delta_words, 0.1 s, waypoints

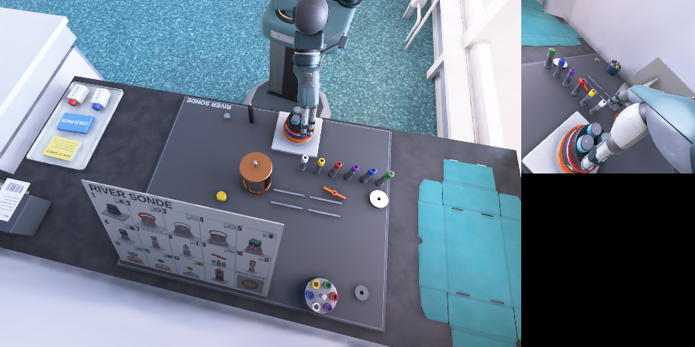R 116 579 400, 5 100 -1, -9 -1 -100, 96, tips 15 -12 123, 24 106 124, 6 106 125. Base. Camera 732, -2 93 36, 100 2 0

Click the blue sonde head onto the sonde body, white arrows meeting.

R up 24 tipaway 0t500500500i500500500m500500500 B501500500
